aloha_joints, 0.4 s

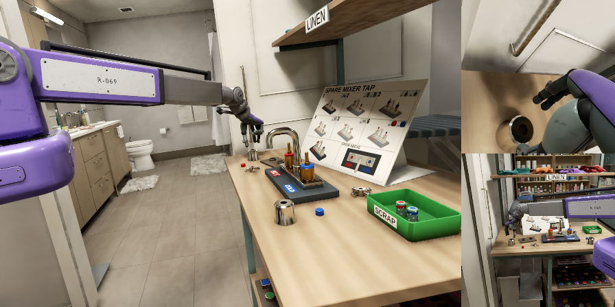R joints -22 81 227 1 -44 -1, 794 319 79, 0 0 -100, 92 39 0, 58, tips 15 11 122, 24 84 123, 6 84 123, -9 32 78, -18 32 70. Torso joints 692. Base. Camera 180 -666 304, 45 87 -22, 87 -48 -13
[-0.384, 1.412, 0.227, 0.011, -0.769, -0.017, 0.63, 0.015, 0.011, 0.122, 0.024, 0.084, 0.123, 0.006, 0.084, 0.123, -0.009, 0.032, 0.078, -0.018, 0.032, 0.070, 0.692, 0.000, 0.000, 0.000]

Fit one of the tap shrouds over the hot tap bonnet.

[-0.383, 1.354, 0.235, 0.012, -0.710, -0.019, 0.51, 0.015, 0.016, 0.122, 0.024, 0.078, 0.123, 0.006, 0.079, 0.123, -0.009, 0.032, 0.078, -0.018, 0.033, 0.071, 0.692, 0.000, 0.000, 0.000]
